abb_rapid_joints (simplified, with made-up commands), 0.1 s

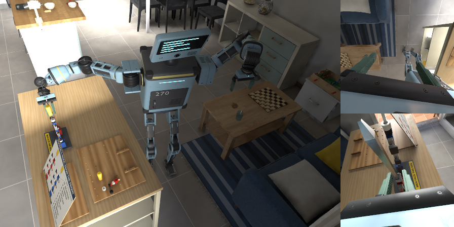R joints 105 131 -104 61 -36 79 -96, 50 -780 219, 71 18 -68, 25 -97 0, 27. L joints 15 132 25 105 137 -97 28, 334 367 513, 0 0 -100, 0 -100 0, 110. Torso joints 488. Base. Camera 1307 -389 1403, -67 23 -71, 25 97 8
T_ROB_R: MoveAbsJ [104.9,130.9,-103.8,60.5,-35.5,78.6,-95.8], v10, fine, tool0;
T_ROB_R: g_MoveTo 27.2;
T_ROB_L: MoveAbsJ [14.5,132.4,24.5,105.0,137.4,-96.9,27.7], v10, fine, tool0;
T_ROB_L: g_MoveTo 110.0;
Set_torso [487.5];
Set_base [0.0,0.0,0.0];

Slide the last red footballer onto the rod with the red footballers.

T_ROB_R: MoveAbsJ [104.5,131.1,-103.1,58.9,-35.3,80.3,-96.6], v80, fine, tool0;
T_ROB_L: MoveAbsJ [14.6,132.4,24.5,105.1,137.4,-96.9,27.8], v10, fine, tool0;
